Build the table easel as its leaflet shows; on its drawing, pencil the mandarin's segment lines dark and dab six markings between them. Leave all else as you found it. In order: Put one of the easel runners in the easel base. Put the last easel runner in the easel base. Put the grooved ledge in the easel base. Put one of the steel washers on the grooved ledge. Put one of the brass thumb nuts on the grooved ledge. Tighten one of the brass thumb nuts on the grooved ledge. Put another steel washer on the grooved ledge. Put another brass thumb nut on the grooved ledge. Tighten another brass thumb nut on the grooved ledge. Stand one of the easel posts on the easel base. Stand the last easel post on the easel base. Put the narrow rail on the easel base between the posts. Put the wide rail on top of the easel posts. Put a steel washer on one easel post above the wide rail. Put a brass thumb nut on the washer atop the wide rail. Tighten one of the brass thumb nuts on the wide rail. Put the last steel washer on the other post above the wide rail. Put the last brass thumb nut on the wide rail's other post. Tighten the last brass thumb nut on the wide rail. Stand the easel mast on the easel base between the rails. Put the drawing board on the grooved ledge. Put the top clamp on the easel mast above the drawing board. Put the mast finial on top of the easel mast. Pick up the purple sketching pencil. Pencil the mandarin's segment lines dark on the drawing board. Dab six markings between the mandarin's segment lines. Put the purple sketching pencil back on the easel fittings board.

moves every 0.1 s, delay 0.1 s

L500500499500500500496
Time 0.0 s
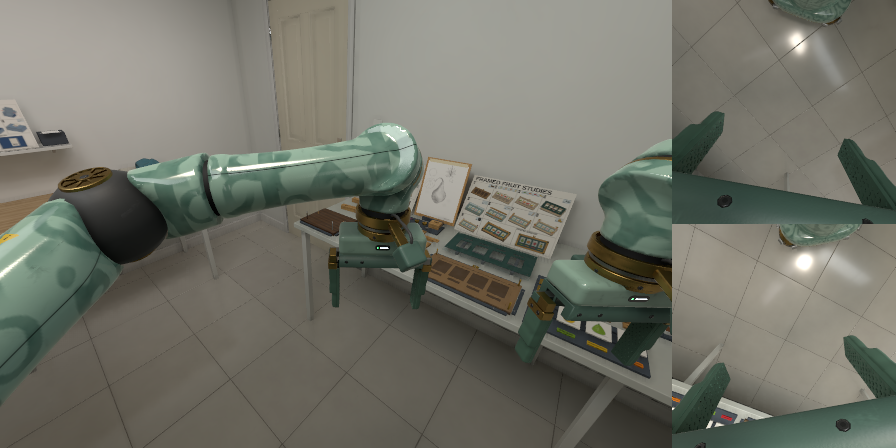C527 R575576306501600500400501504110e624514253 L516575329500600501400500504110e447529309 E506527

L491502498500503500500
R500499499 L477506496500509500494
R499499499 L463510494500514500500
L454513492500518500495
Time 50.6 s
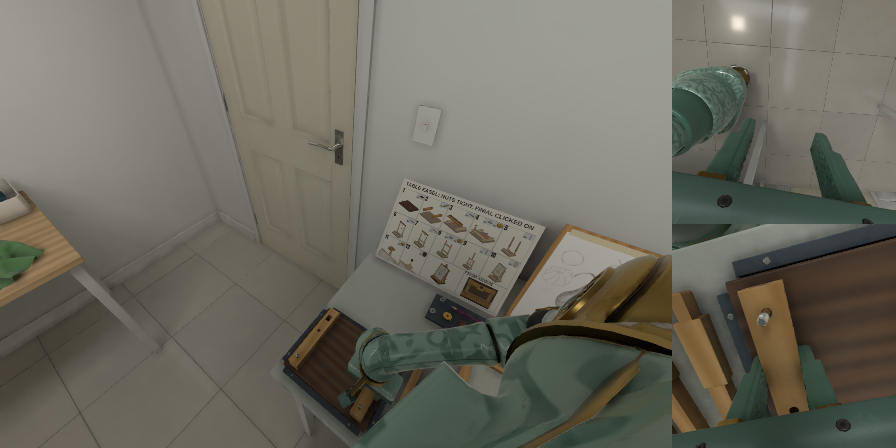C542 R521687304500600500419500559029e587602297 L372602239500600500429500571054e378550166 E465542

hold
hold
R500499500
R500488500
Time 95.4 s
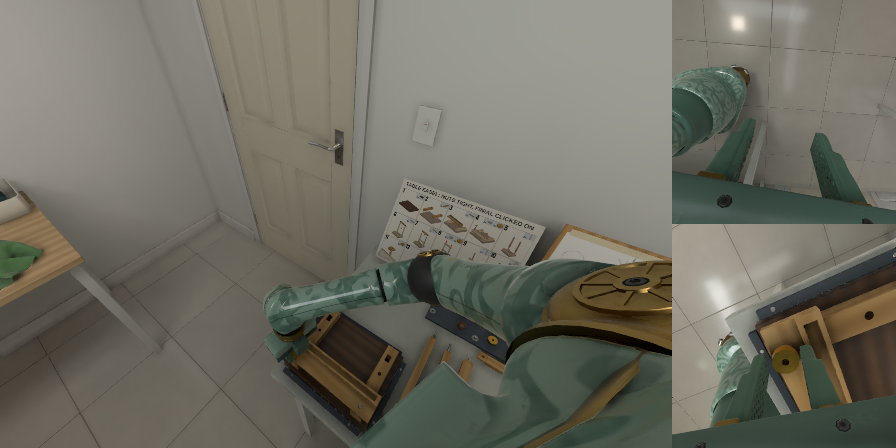C542 R475675322500600501565500576031e544595321 L372602239500600500429500571054e379550166 E465542

R500499500500447500500
R501500500500467500500
R500500500500487500469
hold
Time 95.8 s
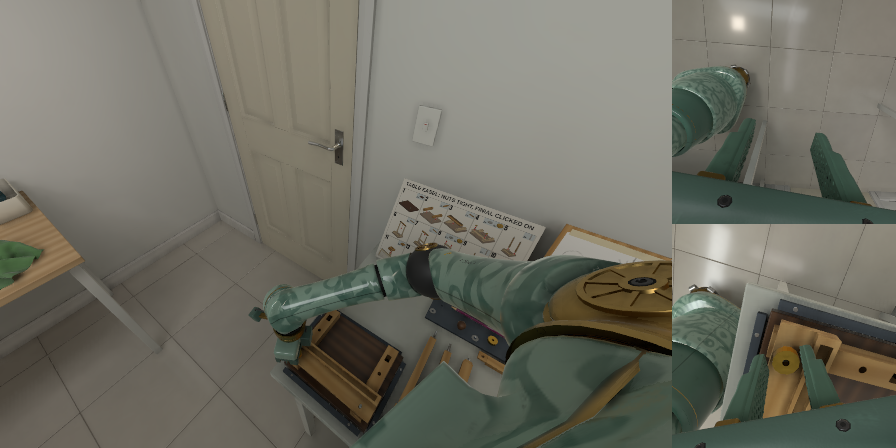C542 R475675322500600500510500600031e543593323 L372602239500600500429500571054e379550166 E465542

R500499499
hold
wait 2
R500499499500524500500
R500499499500547500500
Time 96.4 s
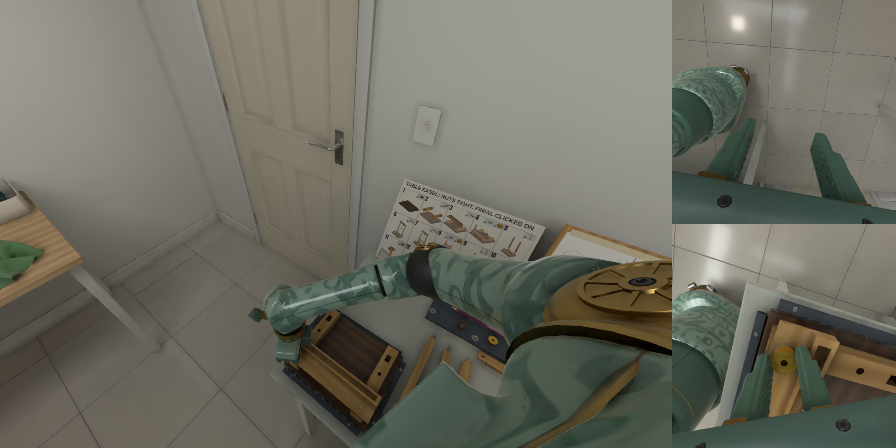C542 R475675322500600500509500600023e543593323 L372602239500600500429500571054e378550166 E465542

R500499499500556500500
R500499500500556500500
R500499500500556500500
R500499500500556500500
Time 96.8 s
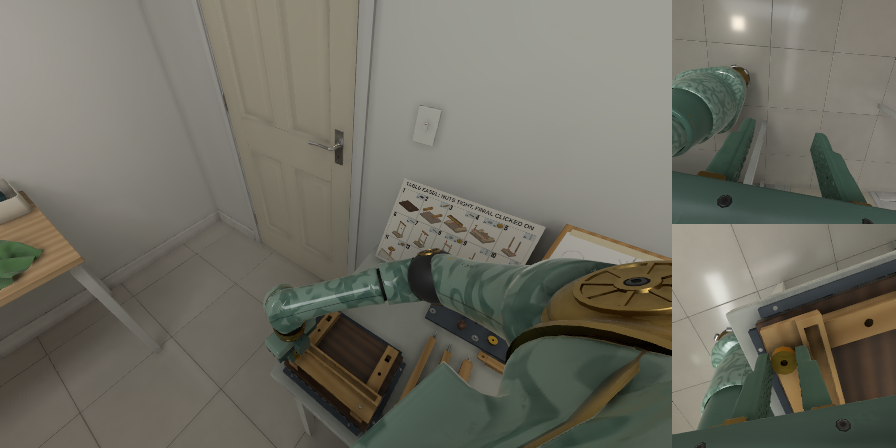C542 R475675322500600500574500567023e544595321 L372602239500600500429500571054e378550166 E465542

R500499500501556500500
R500499500501557499500
R500499499500557499500
R500499499500556500500
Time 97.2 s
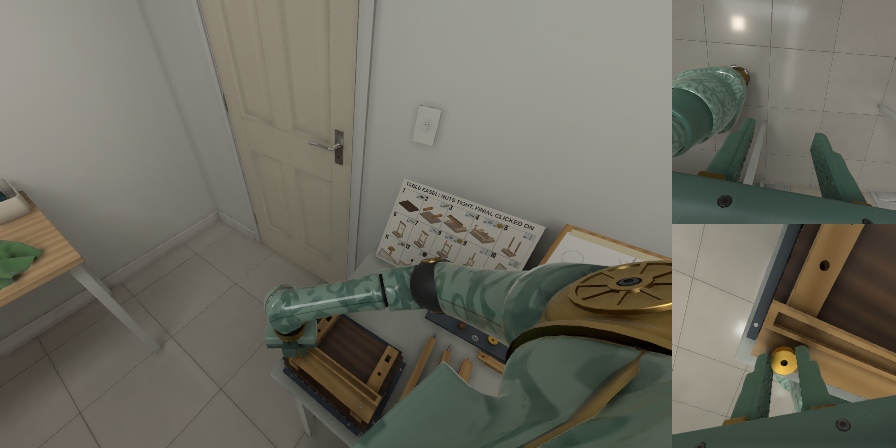C542 R475675322500600501600500491023e545598318 L372602239500600500429500571054e378550166 E465542

R500499499500556500500
R500499499500557500500
R500499500500557500500
R500499500500556500500
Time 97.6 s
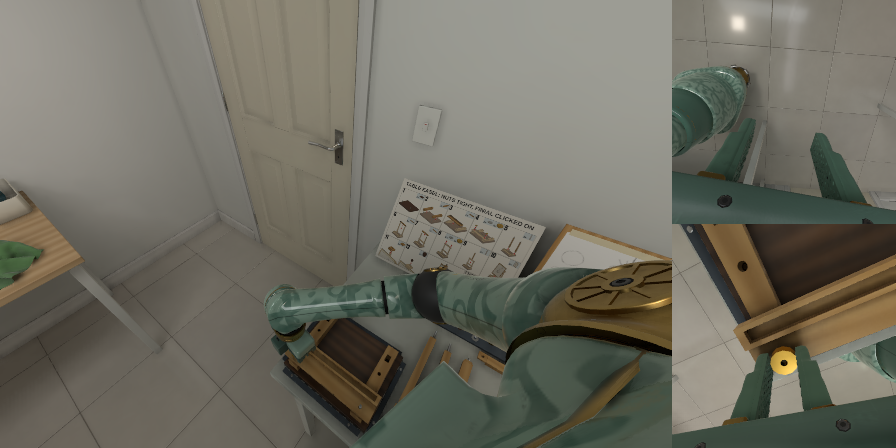C542 R475675322500600500560500420023e545601315 L372602239500600500429500571054e378550166 E465542

R500499500500556500500
R500499500500556500500
R500499500500557500500
R500499500500557500500
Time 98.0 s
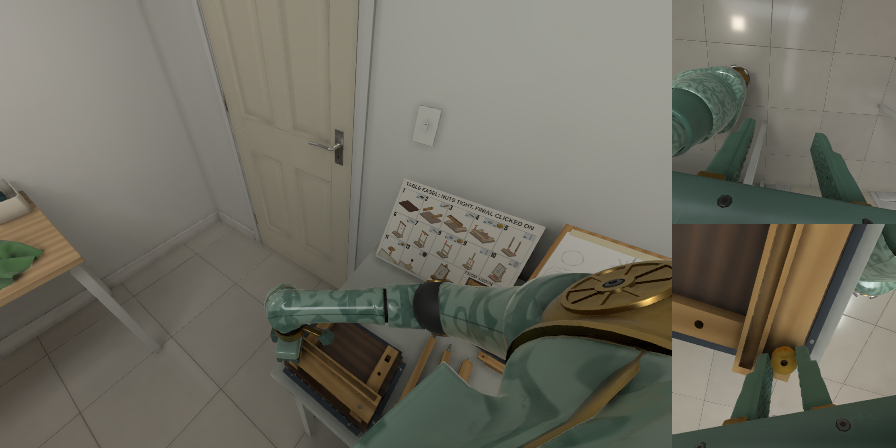C542 R475675322500600500482500402023e546604311 L372602239500600500429500571054e378550166 E465542

R500500500500556500500
R500500500500556499500
R500500500500556499500
R501500500501556500500
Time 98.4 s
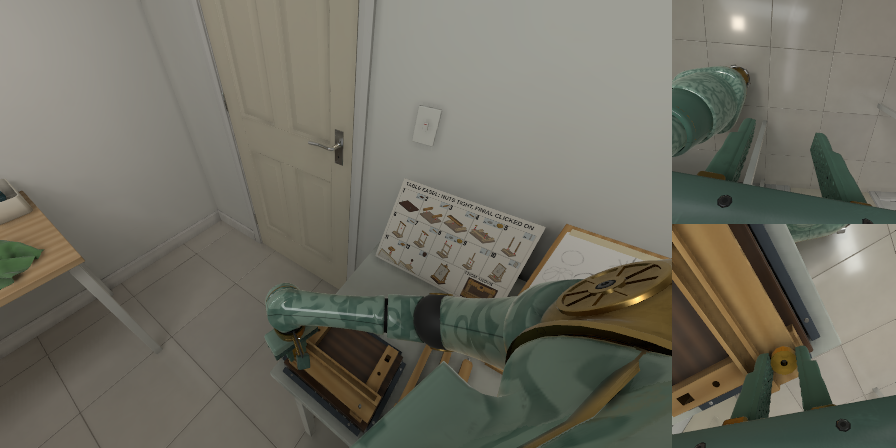C542 R475675322500600499415499447023e545607306 L372602239500600500429500571054e378550166 E465542

R501500500501557500500
R501500500501553499500
R501500500500533499500
R501500500500512500510
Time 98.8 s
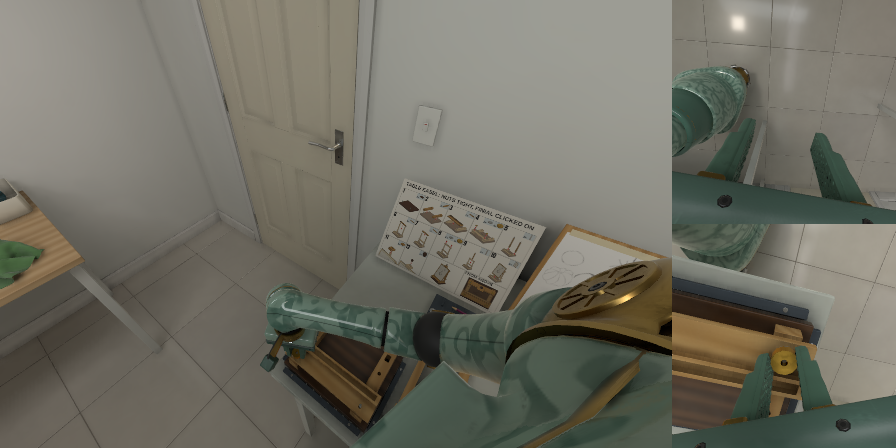C542 R475675322499600500403500525023e545611300 L372602239500600500429500571054e379550166 E465542

R501500500500502500508
hold
hold
R500499499500496500500
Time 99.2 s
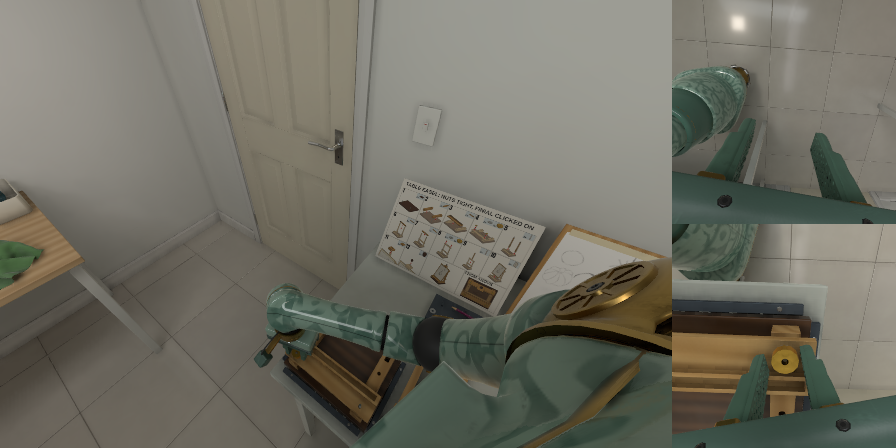C542 R475675322499600500406499535031e544611299 L372602239500600500429500571054e378550166 E465542

R500499500500477500500
R500499500500456500500
R500500500500446500500
R500500499499444500500
